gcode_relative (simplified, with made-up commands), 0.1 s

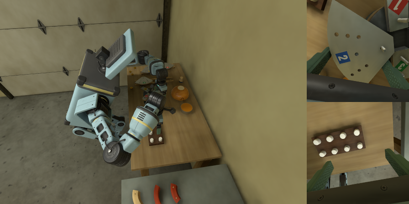R 420 -362 1025, 1 0 -100, 0 -100 0, 110. L 504 -25 923, -2 0 -100, -28 96 1, 105. Base. Camera 331 -851 1769, 9 66 -74, 99 -14 0

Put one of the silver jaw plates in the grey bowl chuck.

T2 G91 G1 X0.0 Y0.0 Z0.0 A0.0 B0.0 C0.0 S96.0
